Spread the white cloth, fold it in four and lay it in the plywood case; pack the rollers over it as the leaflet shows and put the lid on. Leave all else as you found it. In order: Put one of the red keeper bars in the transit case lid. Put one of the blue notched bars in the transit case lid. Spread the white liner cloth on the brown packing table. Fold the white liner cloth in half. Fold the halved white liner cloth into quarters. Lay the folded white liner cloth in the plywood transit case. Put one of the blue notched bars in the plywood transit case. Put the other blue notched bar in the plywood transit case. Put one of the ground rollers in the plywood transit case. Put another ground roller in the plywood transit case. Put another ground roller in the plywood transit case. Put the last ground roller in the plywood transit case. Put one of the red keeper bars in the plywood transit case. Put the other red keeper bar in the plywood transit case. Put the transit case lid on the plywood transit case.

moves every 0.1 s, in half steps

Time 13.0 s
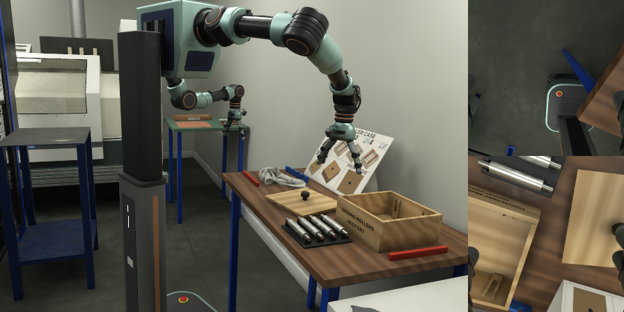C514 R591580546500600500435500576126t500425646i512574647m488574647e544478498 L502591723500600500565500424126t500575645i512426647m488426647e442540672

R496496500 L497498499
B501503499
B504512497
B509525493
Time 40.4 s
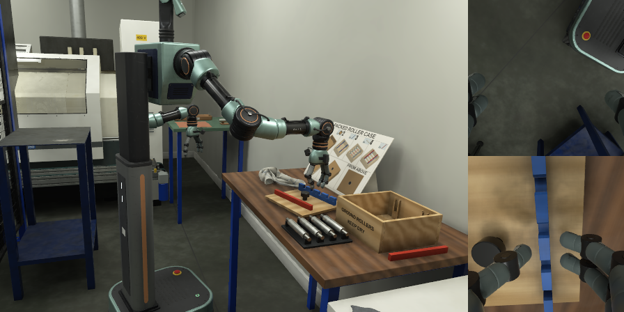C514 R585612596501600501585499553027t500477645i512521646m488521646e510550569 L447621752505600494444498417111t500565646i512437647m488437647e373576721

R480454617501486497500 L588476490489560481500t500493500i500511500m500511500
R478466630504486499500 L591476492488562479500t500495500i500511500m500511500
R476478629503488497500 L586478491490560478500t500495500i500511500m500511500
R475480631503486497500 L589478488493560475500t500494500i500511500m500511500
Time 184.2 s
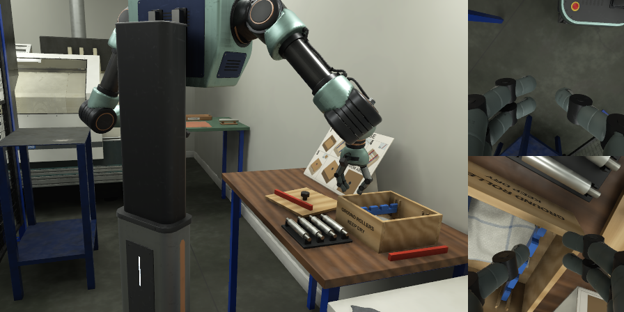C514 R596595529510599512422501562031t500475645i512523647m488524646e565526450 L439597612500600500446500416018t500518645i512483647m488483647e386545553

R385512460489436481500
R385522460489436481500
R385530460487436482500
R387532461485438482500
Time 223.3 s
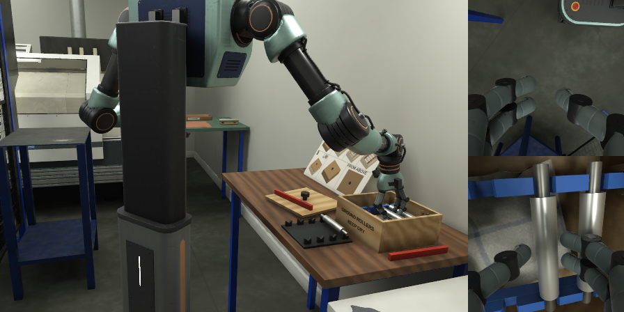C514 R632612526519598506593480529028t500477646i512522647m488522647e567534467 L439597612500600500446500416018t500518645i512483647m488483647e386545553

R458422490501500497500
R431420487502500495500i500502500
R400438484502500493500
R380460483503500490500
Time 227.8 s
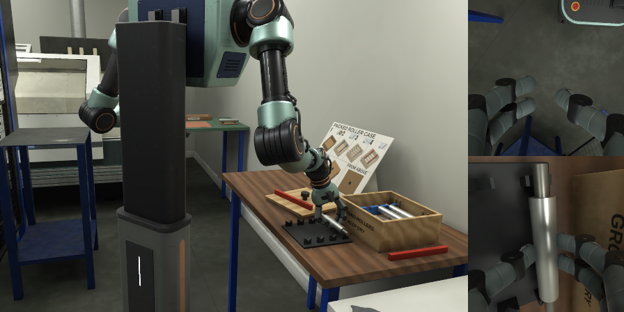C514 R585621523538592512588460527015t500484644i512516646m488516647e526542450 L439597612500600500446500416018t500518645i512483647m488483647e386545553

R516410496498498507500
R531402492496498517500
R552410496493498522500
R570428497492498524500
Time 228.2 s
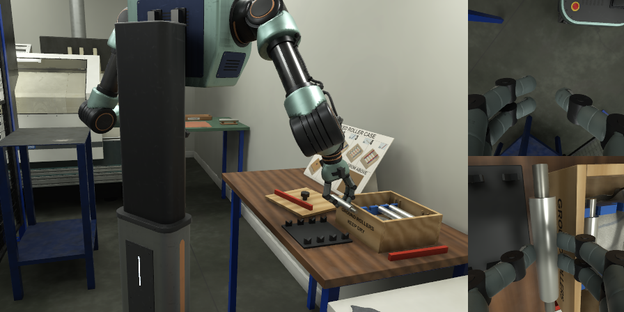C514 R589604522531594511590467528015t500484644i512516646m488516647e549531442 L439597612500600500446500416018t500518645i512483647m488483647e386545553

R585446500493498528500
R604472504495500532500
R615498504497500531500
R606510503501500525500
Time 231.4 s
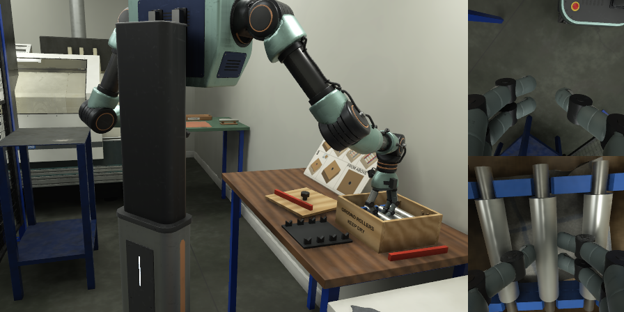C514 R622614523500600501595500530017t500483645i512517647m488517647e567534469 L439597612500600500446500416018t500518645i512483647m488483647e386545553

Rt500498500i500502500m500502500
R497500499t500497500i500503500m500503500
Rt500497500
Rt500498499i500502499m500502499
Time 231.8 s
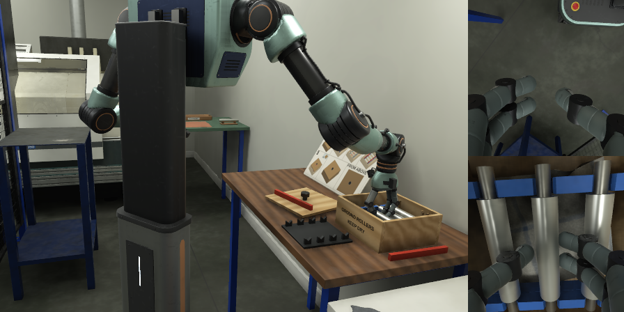C514 R621614523500600501595500530022t500480645i512519647m488519647e567534469 L439597612500600500446500416018t500518645i512483647m488483647e386545553

Rt500500499i500502499m500502499
Rm500503499
Ri500502500
Ri500502500
Ri500502500
Rt500500501m500502501
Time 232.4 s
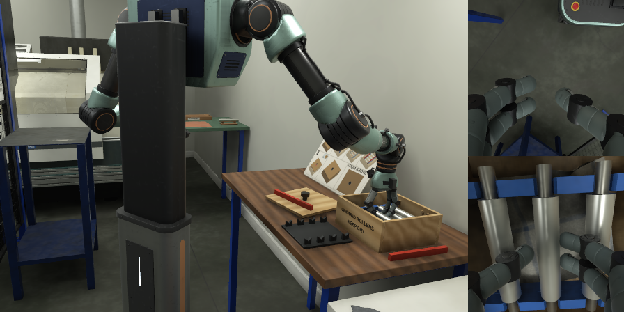C514 R621614523500600501595500530023t500480644i512520646m488520646e567534469 L439597612500600500446500416018t500518645i512483647m488483647e386545553

hold
Ri500502501m500502501
R500496500
R500468500i500502501m500503501
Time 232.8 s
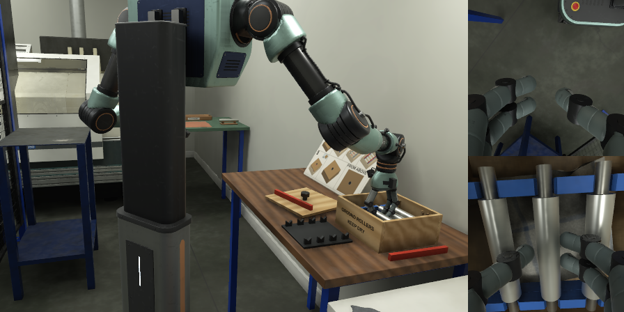C514 R621614523500600501595500530024t500480645i512521647m488521647e567534468 L439597612500600500446500416018t500518645i512483647m488483647e386545553

R500438500500498500500t500498500i500504500m500504500
R491430505500480500500t500497501i500502500m500502500
R479438512501460502500m500500499
R468456523501444502500t500498501i500499500m500499500
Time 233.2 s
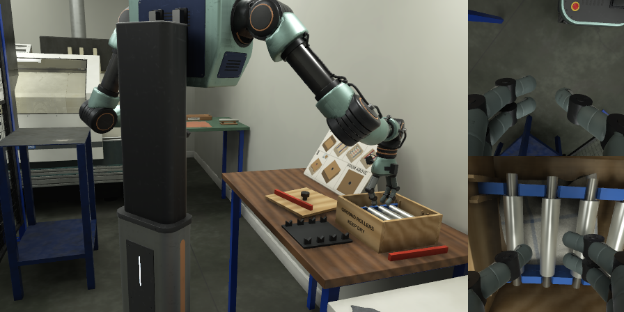C514 R620601525500600501590500544029t500478645i512524647m488524647e571529463 L439597612500600500446500416018t500518645i512483647m488483647e386545553

R461472532503438501500
R458482537503434501500t500499500
R458484535503434501500
R456484536503434501500
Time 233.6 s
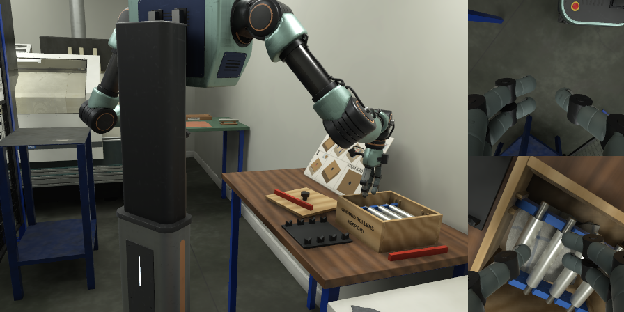C514 R611597532499600502559499581029t500477646i512523647m488523647e568532465 L439597612500600500446500416018t500518645i512483647m488483647e386545553

R456488536504436500500
R456490536504434499500
R456490536504434499500
R456492538504434499500
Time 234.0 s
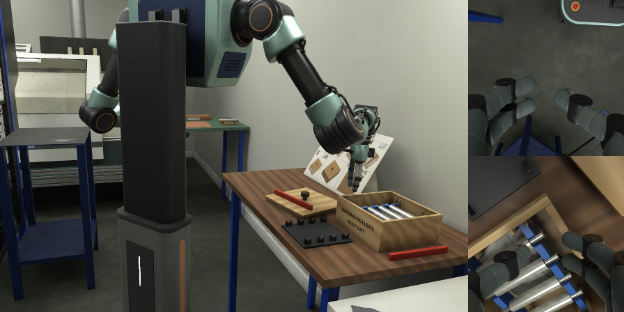C514 R602595540498600504515497599030t500476646i512523647m488523647e563537469 L439597612500600500446500416018t500518645i512483647m488483647e386545553

R456496538506434498500
R456500536506434498500
R455502534506434498500
R455504534506434498500
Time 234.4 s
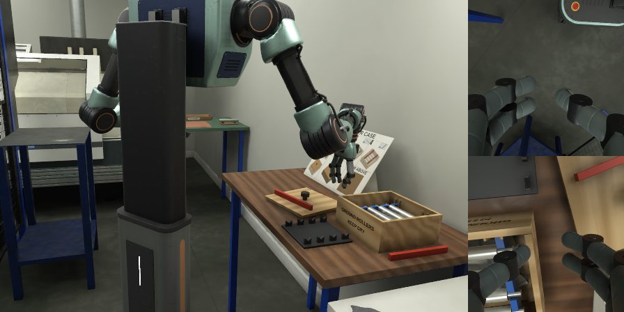C514 R593595548497600506467493594030t500476646i512523647m488523647e556543476 L439597612500600500446500416018t500518645i512483647m488483647e386545553

R454508537506434498500
R456510536506434498500
R456512536507434497500
R455514534509434496500
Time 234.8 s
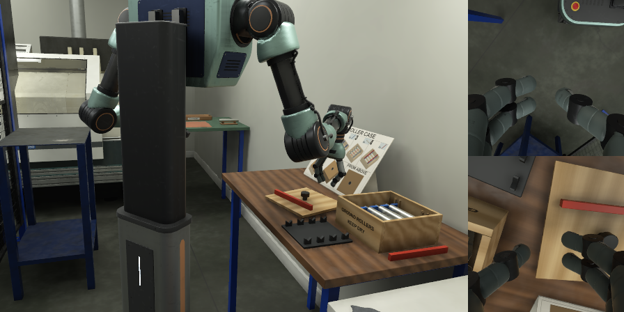C514 R584597556495599509426490567030t500476646i512523647m488523647e547548483 L439597612500600500446500416018t500518645i512483647m488483647e386545553

R455514534509434496500
R454516532509434495500
R456516531509436495500
R456518531509434495500
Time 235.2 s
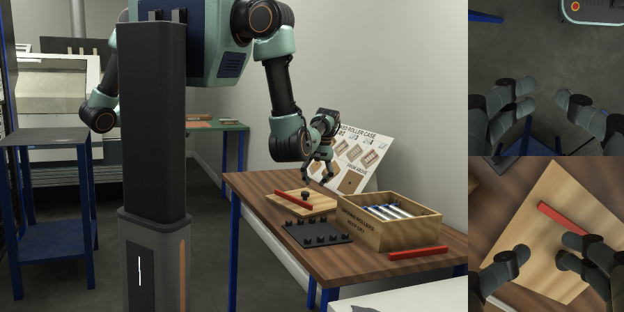C514 R575601564493599512404490525030t500476646i512523647m488523647e538551489 L439597612500600500446500416018t500518645i512483647m488483647e386545553

R457516533511434494500
R459516533511436494500
R457518533510434492500
R457518533512436491500
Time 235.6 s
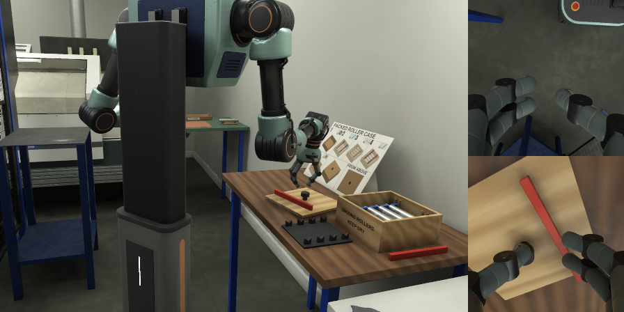C514 R566605571491598515403495477030t500476646i512523647m488523647e529552495 L439597612500600500446500416018t500518645i512483647m488483647e386545553

R458516531512438491500
R475510518507460495500
hold
hold
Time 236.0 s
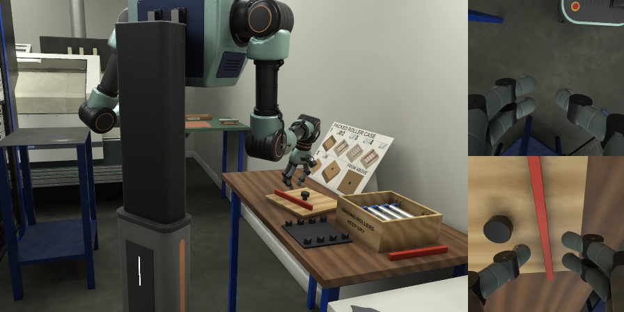C514 R560607576490598517414500449030t500476646i512523647m488523647e523553499 L439597612500600500446500416018t500518645i512483647m488483647e386545553

hold
hold
hold
R500498496
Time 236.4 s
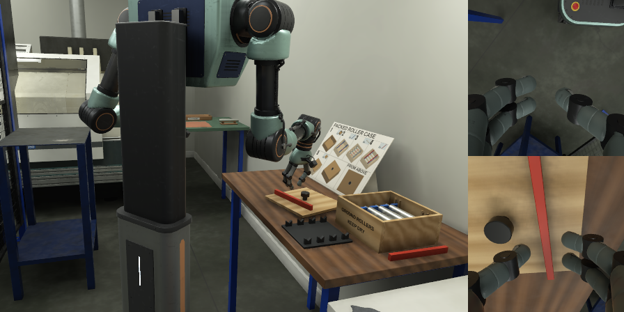C514 R560607576490598517414500449030t500476646i512523647m488523647e524553499 L439597612500600500446500416018t500518645i512483647m488483647e386545553

hold
hold
hold
R498530507500494500500
R495560515499490498500
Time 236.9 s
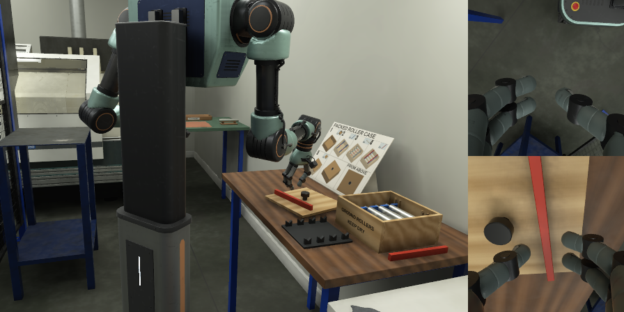C514 R560610576489598517415500448030t500476646i512523647m488523647e524552499 L439597612500600500446500416018t500518645i512483647m488483647e386545553

R496570512
R497560503502498499500
R499534496
R500510496
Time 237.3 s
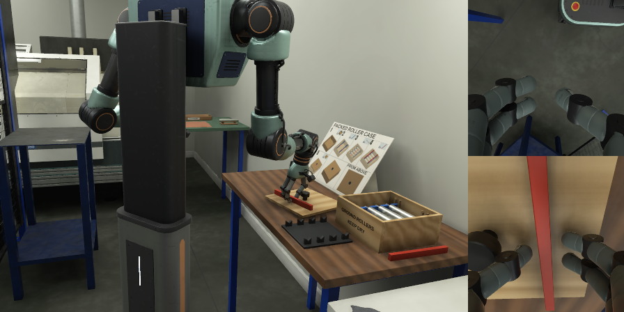C514 R560622578489598517416500445028t500478645i512523647m488523647e524552501 L439597612500600500446500416018t500518645i512483647m488483647e386545553

Rt500497501
Rt500503501i500496500m500495500
Rt500504500i500495500
Rt500505500i500495500m500494500
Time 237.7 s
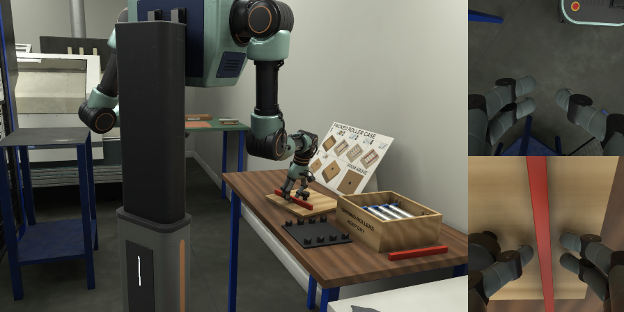C514 R560622578490598517416501445023t500480646i512520647m488520647e524552501 L439597612500600500446500416018t500518645i512483647m488483647e386545553

Rt500505500i500495500m500494500
Rt500505500i500495500m500494500
Rt500505500i500495500m500494500
Rt500505500i500495500m500494500
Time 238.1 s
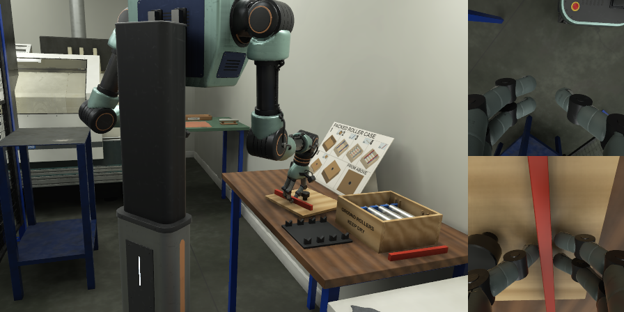C514 R560622578489598517416500446012t500486646i512515647m488514647e524552501 L439597612500600500446500416018t500518645i512483647m488483647e386545553

Rt500501500i500495500m500499500
Ri500495500
Rt500503499i500499500m500496499
R499500498t500515493i500491496m500487495
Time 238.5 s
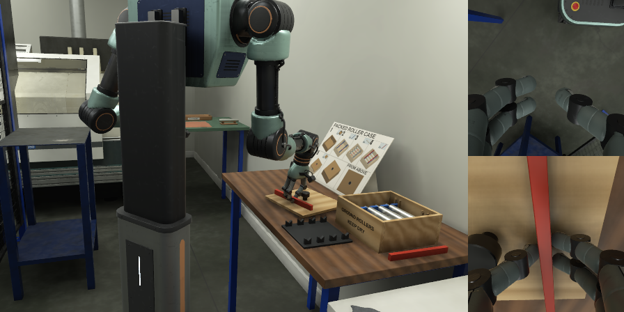C514 R560622578489598517416500446009t500486646i512512647m488512647e524552501 L439597612500600500446500416018t500518645i512483647m488483647e386545553

Rt500527486i500482491m500479490
Rt500533480i500475487m500473486
Rm500473486
Rt500531481
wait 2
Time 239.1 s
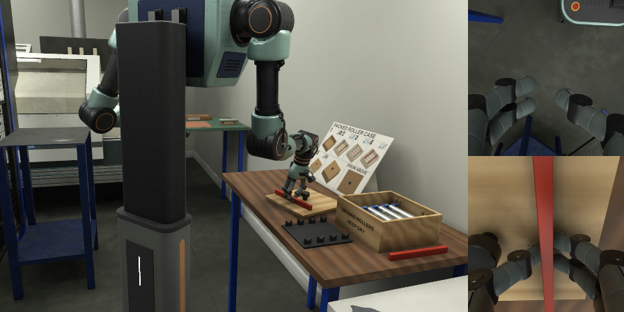C514 R560622578489598517416500445005t500489645i512512646m488511647e524552501 L439597612500600500446500416018t500518645i512483647m488483647e386545553

R499468498
R505440496498506501500
R526432484496526500500
R548442467492548501500
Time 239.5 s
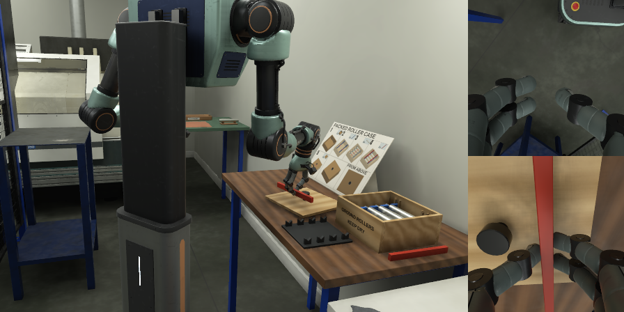C514 R562612577491598516412500452005t500489645i512512646m488511647e525552500 L439597612500600500446500416018t500518645i512483647m488483647e386545553

R561450458492560501500
R569458455492564501500
R574462453494566500500
R575464455494564500500
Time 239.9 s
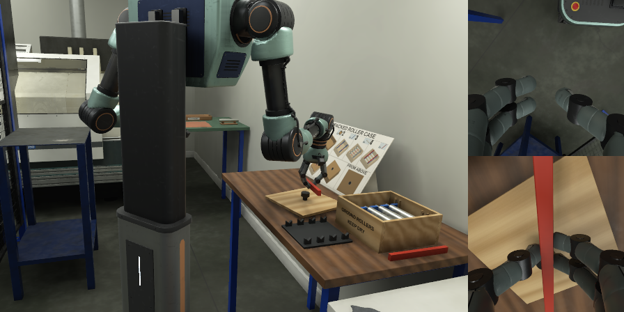C514 R576603568497599514400498496005t500489645i512512646m488511647e536552492 L439597612500600500446500416018t500518645i512483647m488483647e385545553

R572466454495564498500
R572468454497564497500
R573472451499562496500
R576474452499562498500
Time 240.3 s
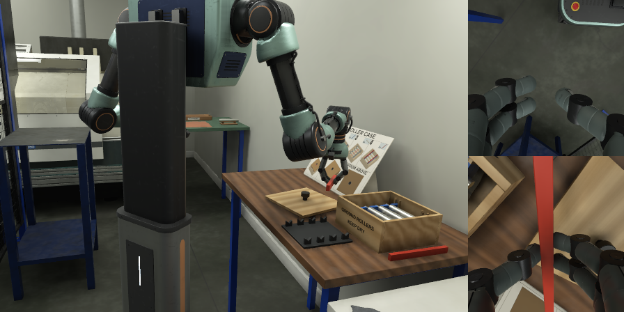C514 R592597558505599510409500542005t500489645i512512646m488512647e549548484 L439597612500600500446500416018t500518645i512483647m488483647e385545553

R578480452501564497500
R582484450503564497500
R577492450501562497500
R577498450501564497500
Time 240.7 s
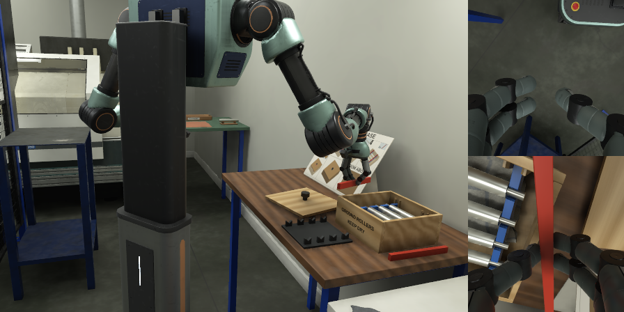C514 R609594547511599508437501578005t500489645i512512646m488512647e562540475 L439597612500600500446500416018t500518645i512483647m488483647e385545553

R573506451500560500500
R563510457500552500500
R539508473500532500500
R511502489500512500500
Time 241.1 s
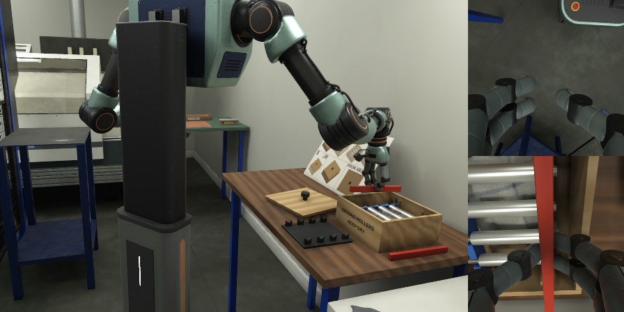C514 R623596539512599504469500595005t500489645i512512646m488512647e568535473 L439597612500600500446500416018t500518645i512483647m488483647e385545553

hold
hold
hold
hold
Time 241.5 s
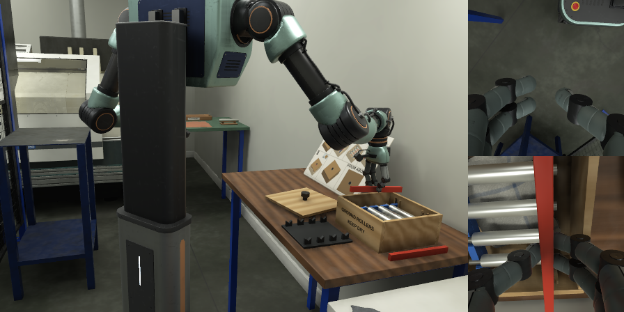C514 R623596539512599503470501595005t500489645i512512646m488512647e568535473 L439597612500600500446500416018t500518645i512483647m488483647e386545553

R498498501
R496498501
hold
hold
hold
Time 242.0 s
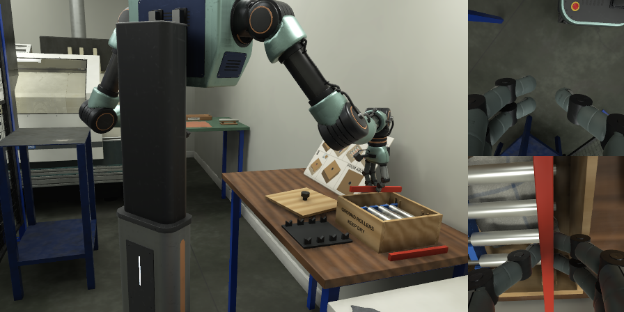C514 R622596539512599503470501595005t500489645i512512646m488512647e568535473 L439597612500600500446500416018t500518645i512483647m488483647e386545553

R492512496502498499500
R489526493502494499500
R493526494
R502516499
